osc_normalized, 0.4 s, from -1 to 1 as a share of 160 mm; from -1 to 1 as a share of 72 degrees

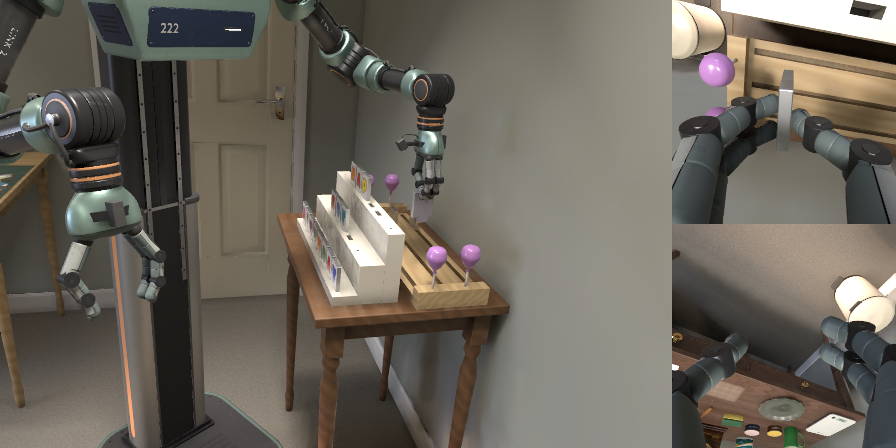R 411 -337 265, 21 0 -98, 0 100 0, 56, tips 0 -37 145, 12 36 146, -12 36 146. L 376 424 249, 5 -1 -100, -89 46 -5, 5, tips 0 12 145, 12 -10 147, -12 -11 146. Base. Camera 1022 -611 630, -62 70 -37, 73 68 6

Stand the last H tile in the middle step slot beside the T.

[0.000, 0.000, 0.000, 0.000, 0.000, 0.000, 0.10, 0.000, 0.000, 0.000, 0.000, 0.000, 0.000, 0.000, 0.000, 0.000, -0.343, -0.277, 0.086, 0.003, -0.001, 0.452, 1.00, 0.000, 0.000, 0.000, 0.000, 0.000, 0.000, 0.000, 0.000, 0.000, 0.000, 0.000, 0.000]
